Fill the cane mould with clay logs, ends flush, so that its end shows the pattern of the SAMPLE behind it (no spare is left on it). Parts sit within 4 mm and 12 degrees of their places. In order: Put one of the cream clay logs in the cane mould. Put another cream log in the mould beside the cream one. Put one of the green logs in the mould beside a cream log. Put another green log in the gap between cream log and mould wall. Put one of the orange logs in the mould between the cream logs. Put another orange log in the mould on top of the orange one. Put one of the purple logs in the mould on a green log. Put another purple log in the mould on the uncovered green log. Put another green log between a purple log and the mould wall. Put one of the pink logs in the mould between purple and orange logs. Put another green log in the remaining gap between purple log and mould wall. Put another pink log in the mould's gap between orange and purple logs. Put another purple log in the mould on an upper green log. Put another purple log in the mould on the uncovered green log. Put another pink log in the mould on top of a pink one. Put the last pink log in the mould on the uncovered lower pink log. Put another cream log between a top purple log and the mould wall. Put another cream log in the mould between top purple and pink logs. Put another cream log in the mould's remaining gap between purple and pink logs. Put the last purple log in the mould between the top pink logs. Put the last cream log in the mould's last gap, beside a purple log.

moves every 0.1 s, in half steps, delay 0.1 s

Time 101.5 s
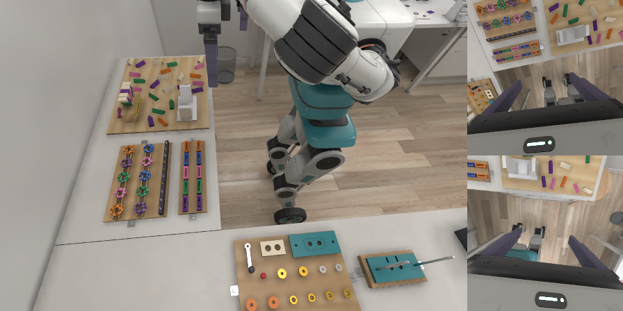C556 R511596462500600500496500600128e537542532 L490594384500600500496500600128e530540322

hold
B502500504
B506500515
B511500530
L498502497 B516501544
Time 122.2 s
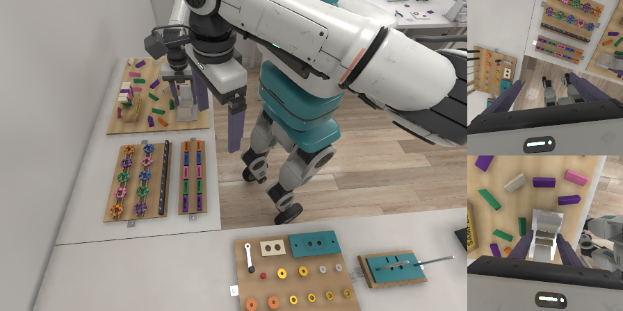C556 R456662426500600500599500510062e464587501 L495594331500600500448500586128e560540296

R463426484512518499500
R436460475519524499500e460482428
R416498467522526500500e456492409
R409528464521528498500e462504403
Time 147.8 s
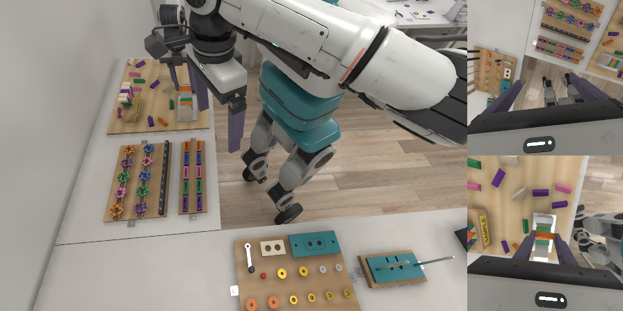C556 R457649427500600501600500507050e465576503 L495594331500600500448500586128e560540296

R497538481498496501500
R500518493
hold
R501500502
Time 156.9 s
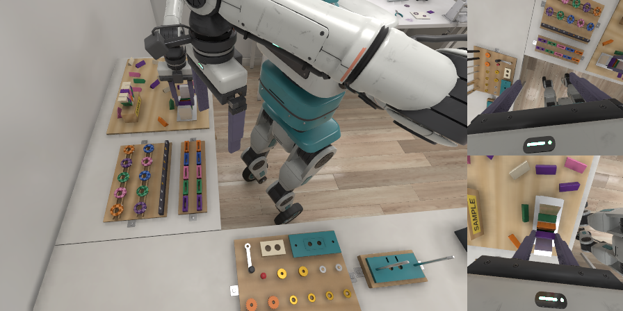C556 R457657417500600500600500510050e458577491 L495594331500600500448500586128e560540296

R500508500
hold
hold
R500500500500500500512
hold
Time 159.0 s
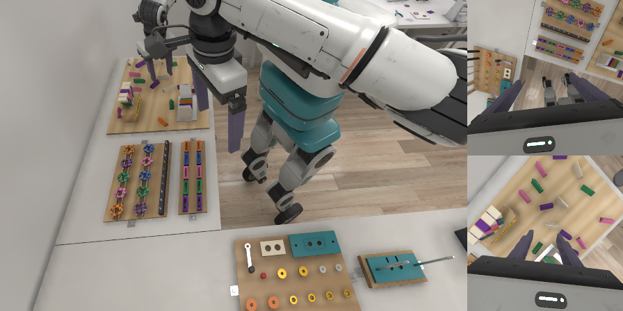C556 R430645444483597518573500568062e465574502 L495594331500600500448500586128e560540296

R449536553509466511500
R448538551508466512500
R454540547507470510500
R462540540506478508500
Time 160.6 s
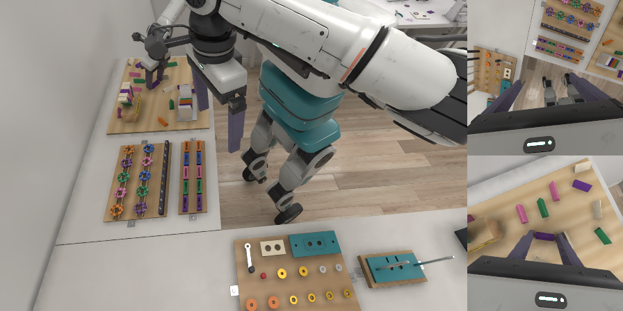C556 R414666460466592518547500588062e472581511 L495594331500600500448500586128e560540296

hold
hold
R500500500500500500484
hold
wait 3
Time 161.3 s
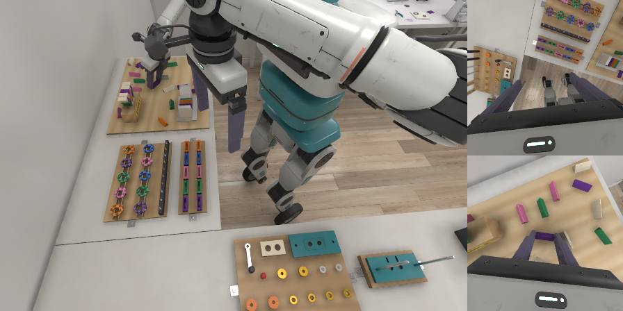C556 R414666460466592518547500588050e472581511 L495594331500600500448500586128e560540296

hold
R500486500
R500462500500502500500
R503438498500510500500
R512422492500520500500
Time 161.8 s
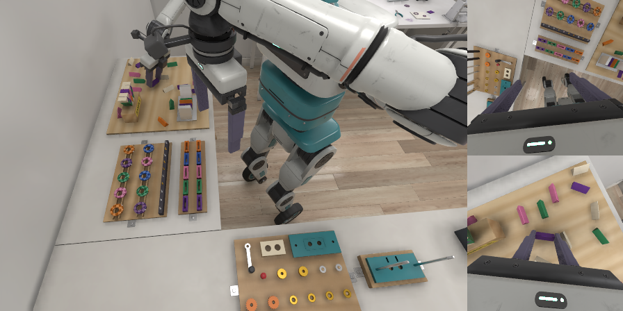C556 R414662460466592518548500588050e472581512 L495594331500600500448500586128e560540296

R521418484500530500500e486476483
R531422475500534500500
R543434467502534499500
R553446460501534497500
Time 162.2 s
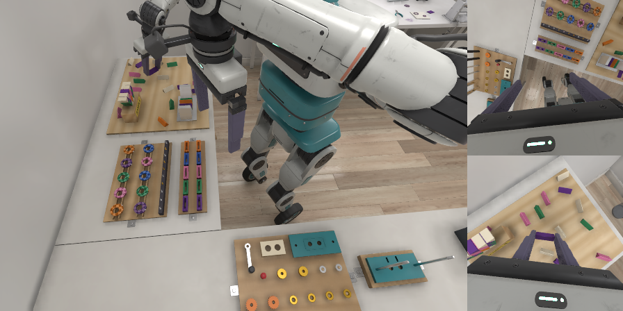C556 R419645457470592524564501577050e470576509 L495594331500600500448500586128e560540296

R560460453499534498500
R565474450500534500500
R567486449502536499500e467478447
R568500448499536498500
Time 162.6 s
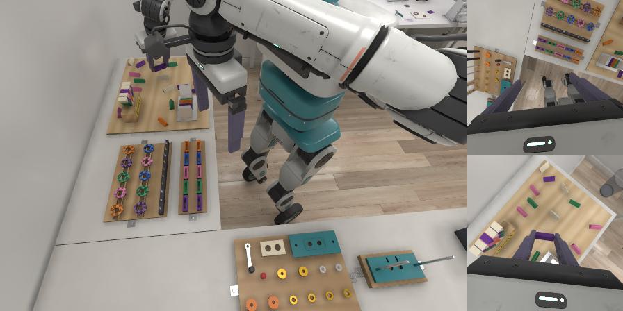C556 R432636447477592531582501557050e463572499 L495594331500600500448500586128e560540296

R568512448499534498500e473482441
R567528449499534498500e475484440
R558542454500536500500e476494439
R551556461500536500500
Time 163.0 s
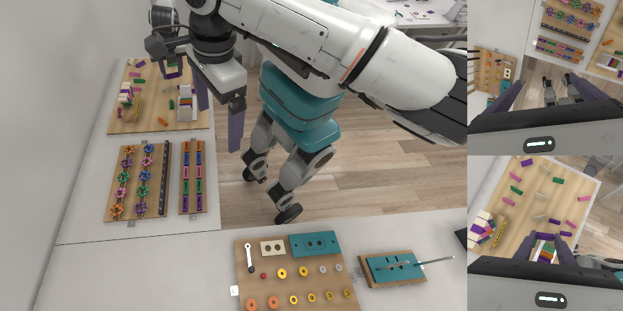C556 R447638436487592536594500534050e457568486 L495594331500600500448500586128e560540296

R538562470497530499500
R521562484497522499500
R508546494497512499500
R503520498
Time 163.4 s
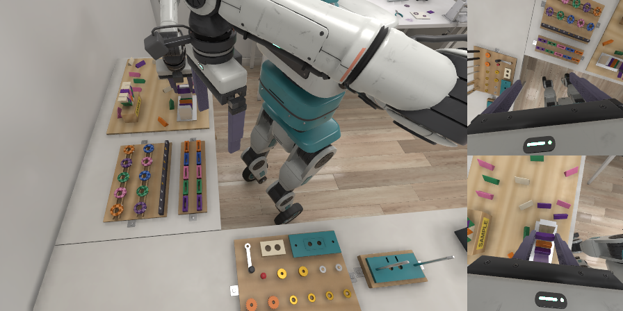C556 R455651429495592538599500512050e453572477 L495594331500600500448500586128e560540296

hold
R500500500500500500500
hold
R500508500
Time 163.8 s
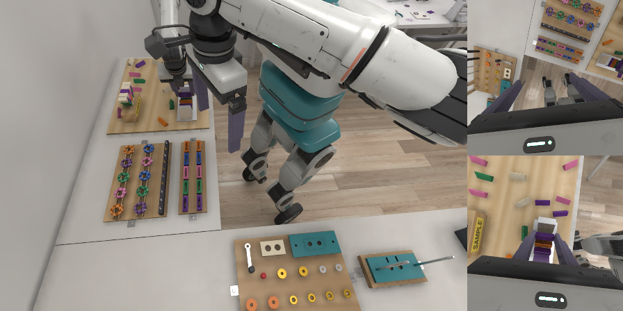C556 R456654429496593538599500510050e453574477 L495594331500600500448500586128e560540296

R500520500
R499524498
R499520498
R500512500
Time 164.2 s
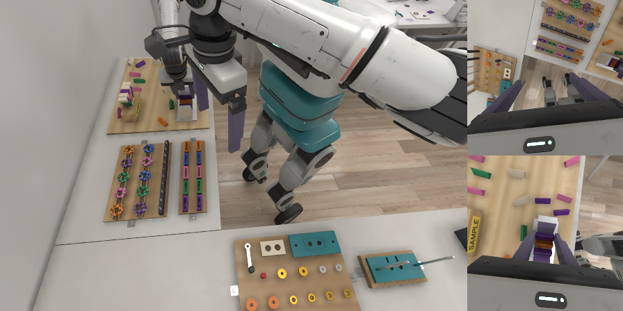C556 R455658429496592538599500510050e453575476 L495594331500600500448500586128e560540296

hold
hold
R500500500500500500512
hold
hold
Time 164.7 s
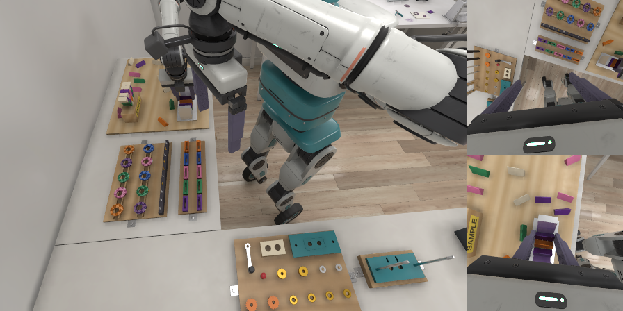C556 R455659429496593538599500510050e453576476 L495594331500600500448500586128e560540296

hold
R500494500
R500470500
R499444506
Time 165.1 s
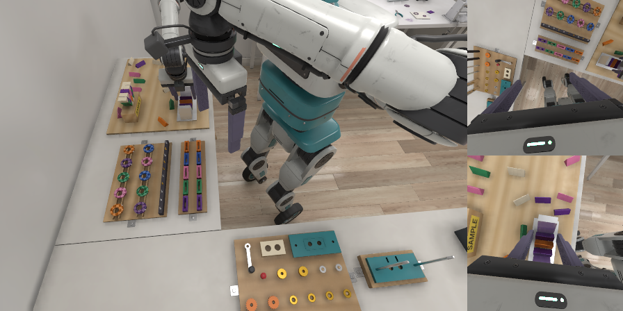C556 R456657429496592538599500510062e453576476 L495594331500600500448500586128e560540296

R488436529500498500500
R478446560500496500500
R469468583502494499500e534490583
R463490596503492501500e542500589
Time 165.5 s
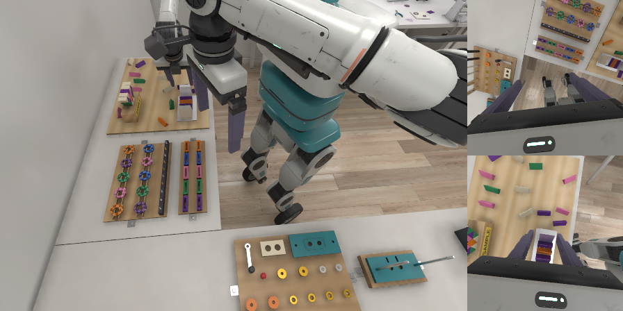C556 R452645438495593537599500512062e456572485 L495594331500600500448500586128e560540296

R462502602501492502500
R462508602500492500500
R462512602502490499500
R461516600503490501500
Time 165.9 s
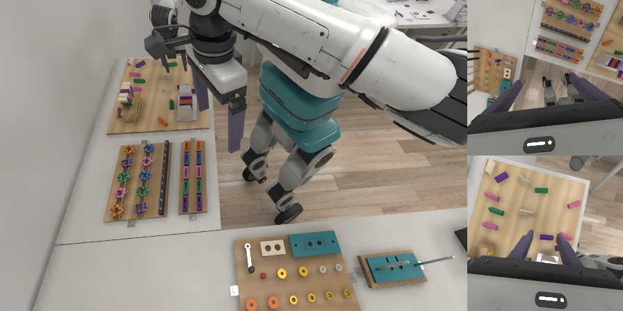C556 R445645457493593537598500518062e467574505 L495594331500600500448500586128e560540296

R463520599503492501500
R463522599501492502500
R461526598501490502500
R465532593501490502500
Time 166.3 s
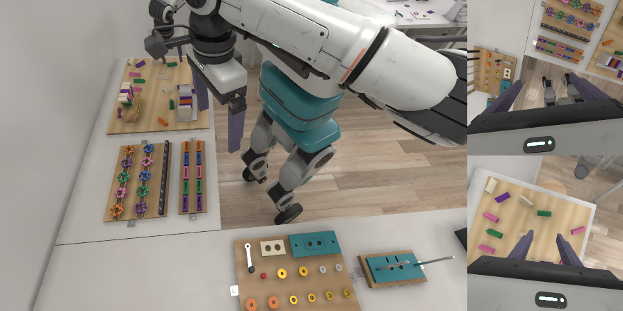C556 R435650482490593537597500525062e481580519 L495594331500600500448500586128e560540296

R472538574501492502500
R480538549
R489524524
R497508507
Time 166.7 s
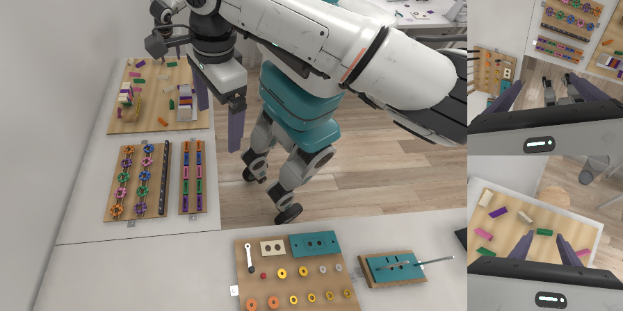C556 R430658497489592536596500530062e489583525 L495594331500600500448500586128e560540296

hold
hold
hold
R500522500
R500544500
